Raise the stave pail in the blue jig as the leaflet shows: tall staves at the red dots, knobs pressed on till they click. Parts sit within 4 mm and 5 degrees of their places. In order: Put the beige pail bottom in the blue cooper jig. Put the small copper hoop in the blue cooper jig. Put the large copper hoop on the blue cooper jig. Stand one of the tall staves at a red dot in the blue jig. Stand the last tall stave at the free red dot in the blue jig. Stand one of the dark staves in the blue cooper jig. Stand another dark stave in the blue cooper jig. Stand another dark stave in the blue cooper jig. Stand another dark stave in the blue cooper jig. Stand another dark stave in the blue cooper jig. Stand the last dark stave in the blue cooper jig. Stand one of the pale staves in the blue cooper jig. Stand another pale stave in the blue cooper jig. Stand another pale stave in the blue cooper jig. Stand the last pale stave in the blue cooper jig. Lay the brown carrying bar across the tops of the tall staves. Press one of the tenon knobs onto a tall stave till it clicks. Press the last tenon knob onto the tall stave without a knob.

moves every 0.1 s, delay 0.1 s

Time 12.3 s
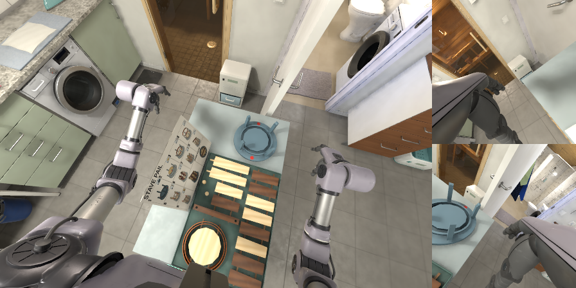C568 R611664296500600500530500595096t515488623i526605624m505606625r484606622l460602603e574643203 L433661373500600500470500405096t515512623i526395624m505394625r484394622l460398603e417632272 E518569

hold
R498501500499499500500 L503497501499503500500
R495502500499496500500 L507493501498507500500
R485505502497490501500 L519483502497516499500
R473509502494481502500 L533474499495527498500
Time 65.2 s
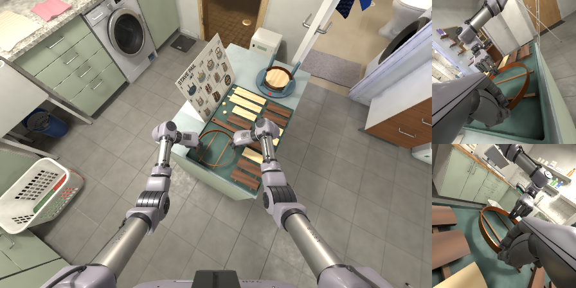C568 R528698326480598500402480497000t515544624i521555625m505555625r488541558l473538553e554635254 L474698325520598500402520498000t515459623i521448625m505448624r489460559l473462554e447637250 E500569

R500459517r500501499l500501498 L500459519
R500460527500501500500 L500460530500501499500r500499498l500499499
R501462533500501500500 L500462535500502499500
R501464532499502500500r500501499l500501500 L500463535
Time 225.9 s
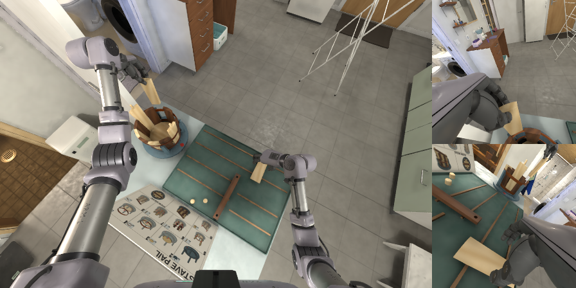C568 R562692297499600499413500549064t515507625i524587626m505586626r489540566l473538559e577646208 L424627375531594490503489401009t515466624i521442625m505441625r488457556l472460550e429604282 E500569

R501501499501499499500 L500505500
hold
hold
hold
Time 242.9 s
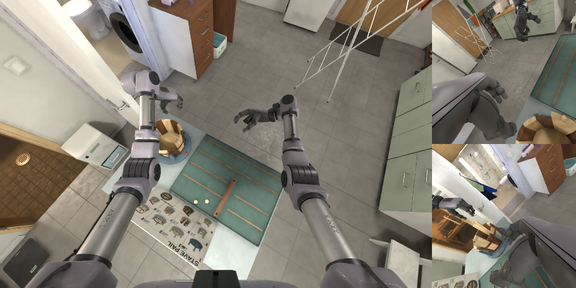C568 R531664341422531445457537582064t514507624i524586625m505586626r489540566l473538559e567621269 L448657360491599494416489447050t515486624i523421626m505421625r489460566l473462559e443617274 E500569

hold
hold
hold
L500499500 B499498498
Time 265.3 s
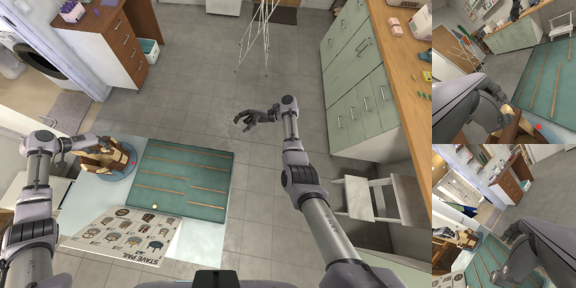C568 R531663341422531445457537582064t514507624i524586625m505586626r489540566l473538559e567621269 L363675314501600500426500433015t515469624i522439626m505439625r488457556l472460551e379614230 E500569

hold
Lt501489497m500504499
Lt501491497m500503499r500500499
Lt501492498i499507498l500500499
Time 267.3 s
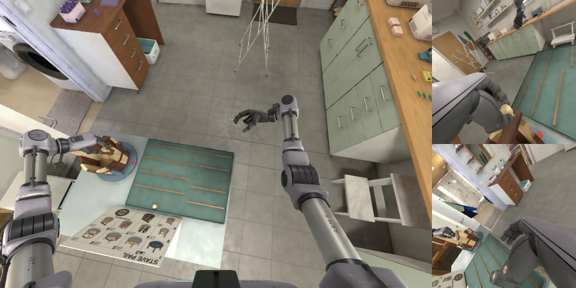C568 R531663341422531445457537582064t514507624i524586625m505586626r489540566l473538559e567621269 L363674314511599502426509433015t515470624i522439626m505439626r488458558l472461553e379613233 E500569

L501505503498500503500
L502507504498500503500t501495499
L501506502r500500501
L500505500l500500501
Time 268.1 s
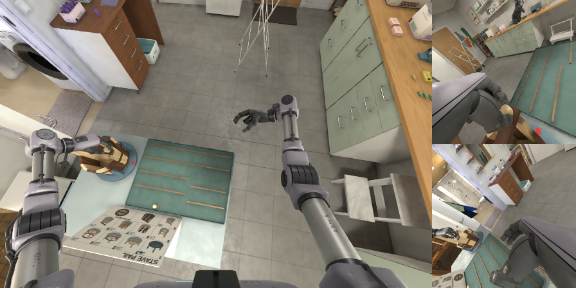C568 R531663341422531445457537582064t514507624i524586625m505586626r489540566l473538559e567621269 L363679315508600499426505433016t515470624i522439626m505439626r488458560l473461554e382615236 E500569

L500507500t501496499
L501506499i500504498l500501501
L500505498r500501501
L500505498t501495499
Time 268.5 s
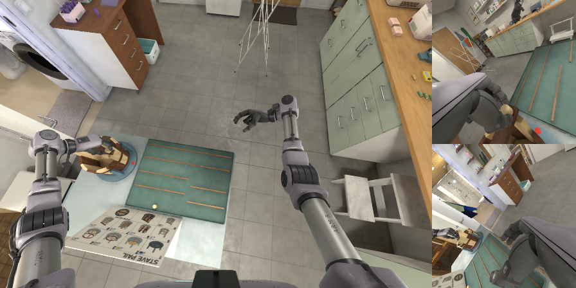C568 R531663341422531445457537582064t514507624i524586625m505586626r489540566l473538559e567621269 L363681315507600499426505433015t515470624i522439625m505439626r488459560l473462555e383615237 E500569

Lt501493499i500505499m500501499
L501502499t501489497i499507498m500503498r500499498l500499498
L501499499t501489497i499508498m500504498
L501496499r500499497l500499498
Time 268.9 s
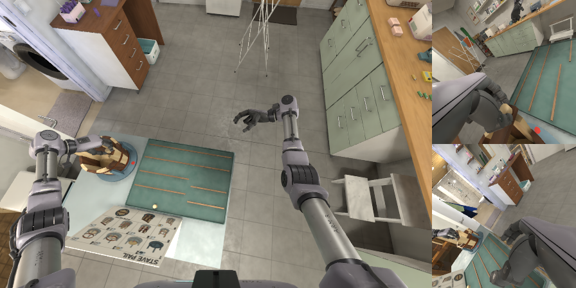C568 R531663341422531445457537582064t514507624i524586625m505586626r489540566l473538559e567621269 L363681315507600499426505433014t515469624i522439626m505439625r488458559l473461554e383615236 E500569

L500494500t502491498r500499497l500499498
L499495500m500503499
Lt502492498i499507498r500499498l500499498
Lt501492498m500501500
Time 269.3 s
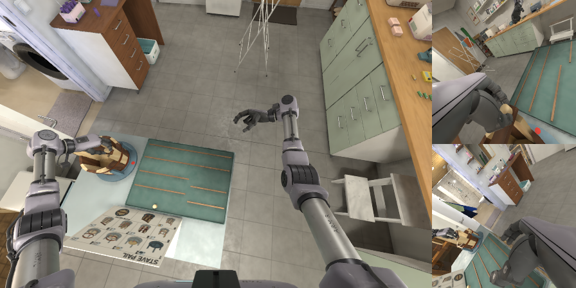C568 R531663341422531445457537582064t514507624i524586625m505586626r489540566l473538559e567621269 L363680315507600499426505433015t515469624i522439626m505440625r488457556l472460552e382615235 E500569

Lt501493498i500505498
Lt501494499r500501501l500501501
Lt501496499i500504499m500500499r500501502l500501502
Lm500500499r500501502
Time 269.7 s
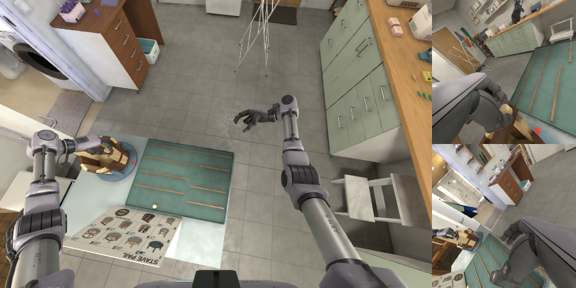C568 R531663341422531445457537582064t514507624i524586625m505586626r489540566l473538559e567621269 L363680315507600499426505433015t515470625i522439625m505439625r488458557l472460552e382615235 E500569

L500501500t500498500i500502500m500501500r500499500l500499500
L500503500t500499500i500500499m500500501r500499498l500499498
L500503500t500501500i500499500
Lm500499500r500500499l500500499
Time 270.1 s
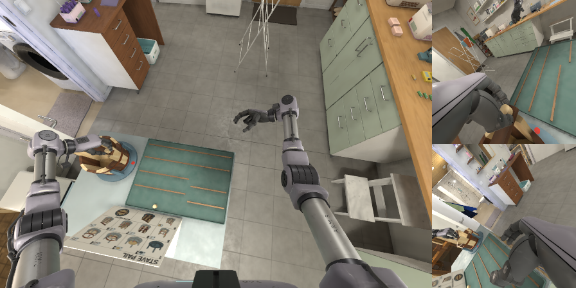C568 R531663341422531445457537582064t514507624i524586625m505586626r489540566l473538559e567621269 L363681315507600499426505433017t515471625i522438625m505439626r488457556l472460551e383615236 E500569

Li500499500m500498499
Lt500502500i500498500m500497500
Lt500505500i501494500m500493500r500501502l500501502
L500499500t500508500i501491500m500491500r500501505l501502505
L500495500i501492500m500492500r500501505l501503506
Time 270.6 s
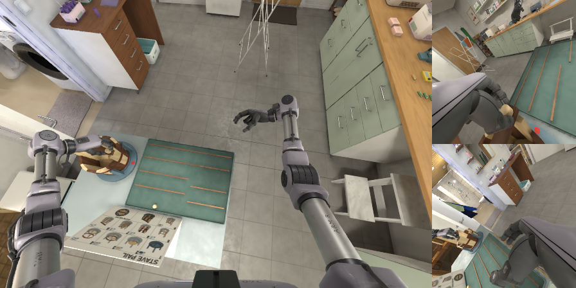C568 R531663341422531445457537582064t514507624i524586625m505586626r489540566l473538559e567621269 L363681315507600499426505433029t515476625i522432626m505432626r488458558l473461553e383615236 E500569

L500490500r500501505l500502505
L500481500m500498500r500501505l500500504
L500471500r500501504
L500473500r500501503
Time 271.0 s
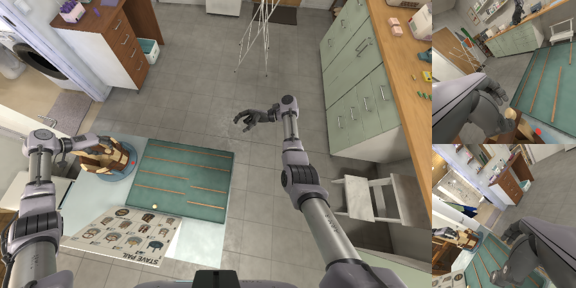C568 R531663341422531445457537582064t514507624i524586625m505586626r489540566l473538559e567621269 L363673315507600499426505433037t515479625i523427626m505427626r489459564l473462559e379613232 E500569

L500482500l500500501
L501493500
hold
L500500500
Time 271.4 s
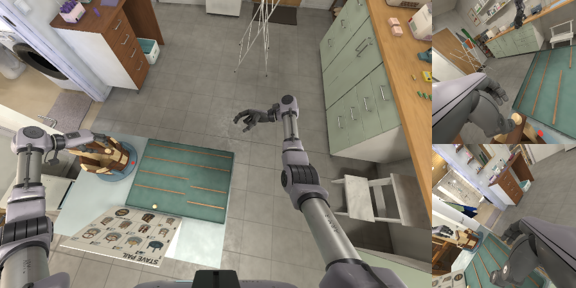C568 R531663341422531445457537582064t514507624i524586625m505586626r489540566l473538559e567621269 L364668315507600499426505433037t515480625i523427626m505427625r489460566l473462560e377611231 E500569

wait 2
L502502497500501501500
L506506491500504502500
L515517480499509503500
L524529469499514505500
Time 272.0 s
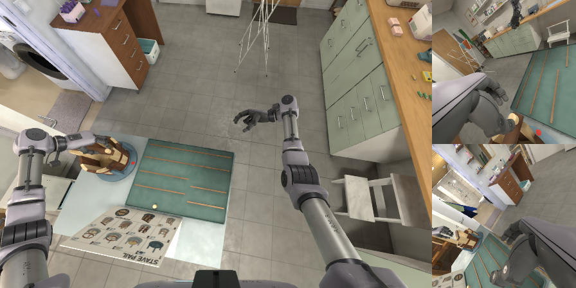C568 R531663341422531445457537582064t514507624i524586625m505586626r489540566l473538559e567621269 L366671311504600499422503438037t515480625i523427626m505427625r489460566l473462560e377612227 E500569

L530538462499516504500
L532541459499516503500
L532541459499515502500
L533542458499515501500
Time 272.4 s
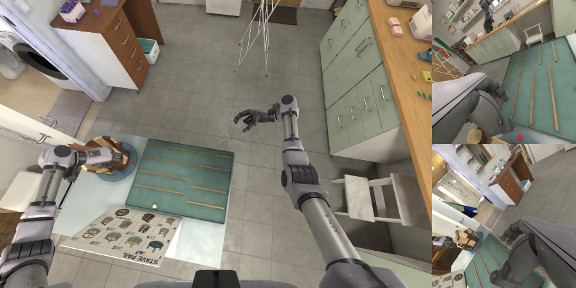C568 R531663341422531445457537582064t514507624i524586625m505586626r489540566l473538559e567621269 L379688294498600497410497457037t515480625i523427626m505427625r489460566l473462560e379618214 E500569

L532541458500514500500
L531541458500514500500
L530539456500513500500
L530538456500512499500
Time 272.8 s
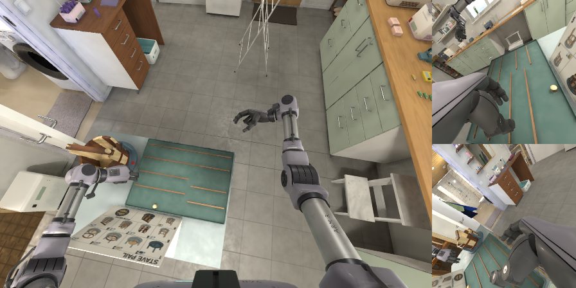C568 R531663341422531445457537582064t514507624i524586625m505586626r489540566l473538559e567621269 L392705276497600498403497476037t515480625i523427626m505427625r489460566l473462560e385625203 E500569

L531538454501512499500
L531537454501512499500
L529535457501511499500
L528533460500509498500
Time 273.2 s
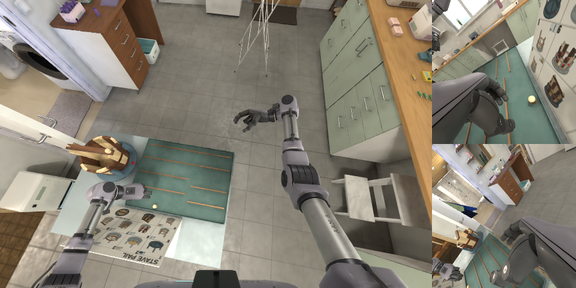C568 R531663341422531445457537582064t514507624i524586625m505586626r489540566l473538559e567621269 L405721257499600500400498493037t515480625i523427626m505427625r489460566l473462560e395631192 E500569

L522525470500507498500
L512514483
L503505494
L501502498500501500500
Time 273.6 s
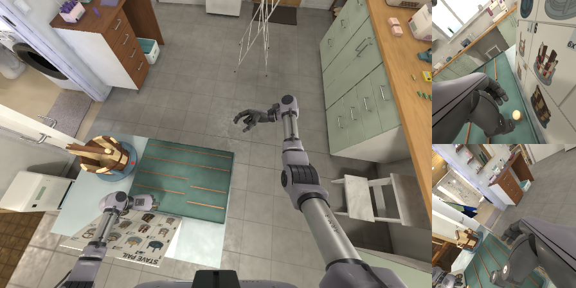C568 R531663341422531445457537582064t514507624i524586625m505586626r489540566l473538559e567621269 L411728249500600500400500499037t515480625i523427626m505427626r489460566l473462560e401634188 E500569

hold
hold
L499506499
L499512498500499501500
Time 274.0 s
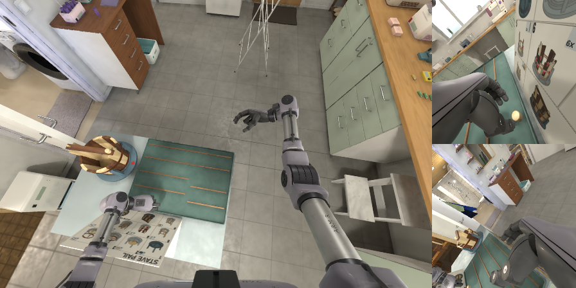C568 R531663341422531445457537582064t514507624i524586625m505586626r489540566l473538559e567621269 L411729248500600500400500500037t515480625i523427626m505427626r489460566l473462560e402635188 E500569

L500515498
L500515500
L500514501
L500513500
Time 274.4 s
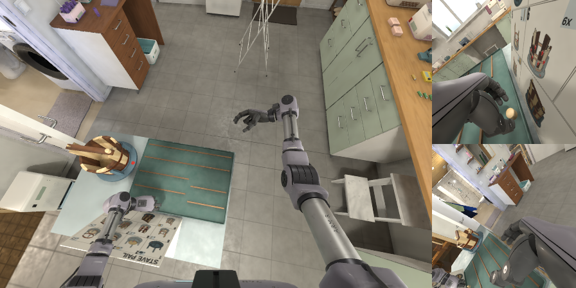C568 R531663341422531445457537582064t514507624i524586625m505586626r489540566l473538559e567621269 L411735248500600500400500499037t515480625i523427626m505427625r489460566l473462560e405637191 E500569

L500511500
L500509500
L500506500
L500504500
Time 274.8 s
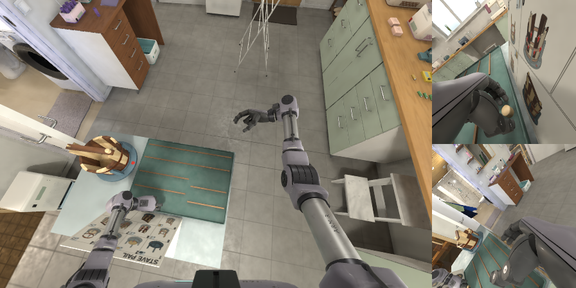C568 R531663341422531445457537582064t514507624i524586625m505586626r489540566l473538559e567621269 L411739248500600500400500499037t515480625i523427626m505427626r489460566l473462560e408639194 E500569

hold
L500501500
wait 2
L500499500t500497500i500503500m500502500
Lt500494500i499507500m500506500
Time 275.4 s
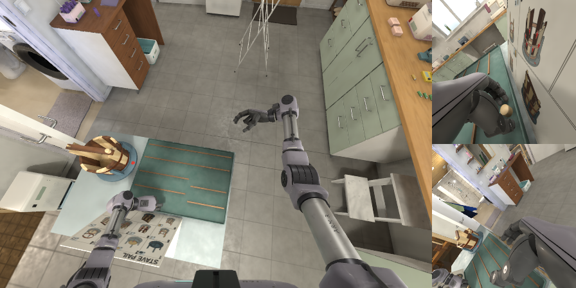C568 R531663341422531445457537582064t514507624i524586625m505586626r489540566l473538559e567621269 L411740248499600500400499500037t515479625i523427626m505427625r489460566l473462560e408639194 E500569

Lt500491500i499510500m500509500
Lt500494500i499507500m500506500
Lt500495500i499506500m500506500
Lt500495500m500504500
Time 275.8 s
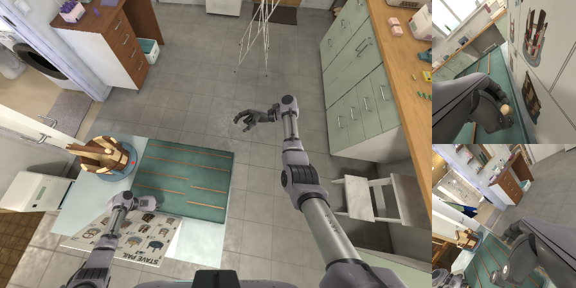C568 R531663341422531445457537582064t514507624i524586625m505586626r489540566l473538559e567621269 L411739248499600500400499500020t515471625i522437626m505435626r489460566l473462560e408639194 E500569

Lt501492498i500506498m500504498l500500499
L500499500t502485495i499509497m500506497r500500497l500500497
L500495500t501488496i499507498
L499489501t501491497i500505498m500504498r500500497
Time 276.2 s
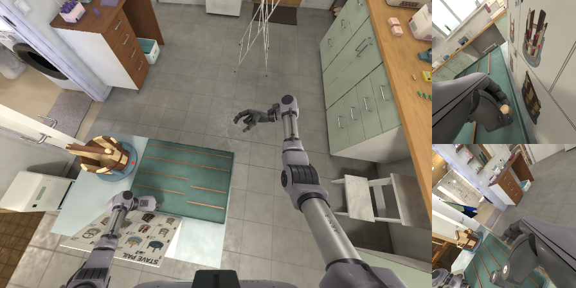C568 R531663341422531445457537582064t514507624i524586625m505586626r489540566l473538559e567621269 L411739248499600500400499499014t515468624i522439625m505438625r489460564l473462558e407639194 E500569

L494478503500500501500t501492498r500500497l500500498
L487468507499499504500m500504499l500500498
L472465514497495508500t501489497i500506498m500504499r500500497l500500498
L458466521496490511500t501487496i499507498m500505498r500499497l500500498
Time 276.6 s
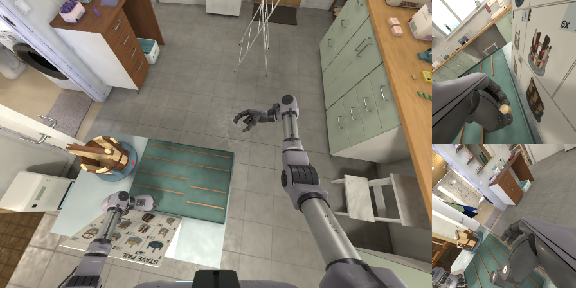C568 R531663341422531445457537582064t514507624i524586625m505586626r489540566l473538559e567621269 L407729250495600499400495498015t515469624i522440625m505438625r489460561l473462555e399633189 E500569

L448466525494483511500t501486496m500506498l500499498
L446465524492478510500r500499498l500499498
L448464526492474509500t501487496r500499498l500499498
L448462530493470508500
